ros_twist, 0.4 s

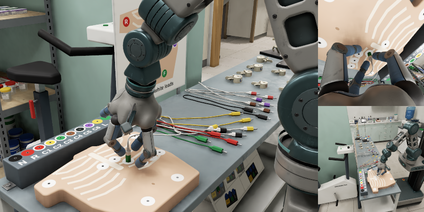R 515 170 74, 29 -6 -96, 93 -23 29, 147, tips 0 -47 157, 18 0 157, 0 119 142, -18 0 157. Base. Camera 35 651 459, 58 -72 -39, -78 -63 0

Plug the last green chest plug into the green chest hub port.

twist: {linear: {x: 0.013, y: -0.013, z: 0.133}, angular: {x: 0.00, y: 0.01, z: -0.05}}
gripper: {position: 0.147}
thumb: {thumb_x: 0.000, thumb_y: 0.000, thumb_z: 0.000}
index: {index_x: 0.000, index_y: 0.000, index_z: 0.000}
middle: {middle_x: 0.000, middle_y: 0.000, middle_z: 0.000}
ring: {ring_x: 0.000, ring_y: 0.000, ring_z: 0.000}
cmd_vel: {linear: {x: 0.000, y: 0.000}, angular: {z: 0.000}}
